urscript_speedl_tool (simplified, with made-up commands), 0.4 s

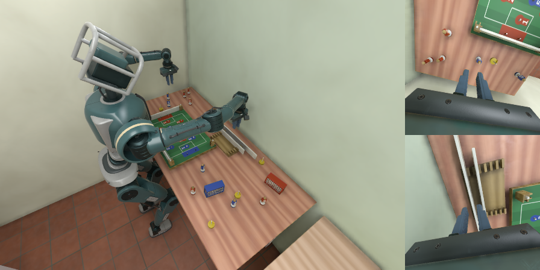R 220 791 852, 1 100 0, -83 1 -56, 21. L -228 720 1234, 1 100 -1, -81 0 -59, 19. Base. Camera 925, 1 72 70, 100 -1 0

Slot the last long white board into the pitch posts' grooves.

right: speedl(in_tool([-0.010, -0.006, 0.095, 0.00, 0.00, 0.00]), a=5)
right: rq_move(207)
left: speedl(in_tool([0.000, 0.000, 0.000, 0.00, 0.00, 0.00]), a=5)
left: rq_move(210)
set_base([0.000, 0.000, 0.000])
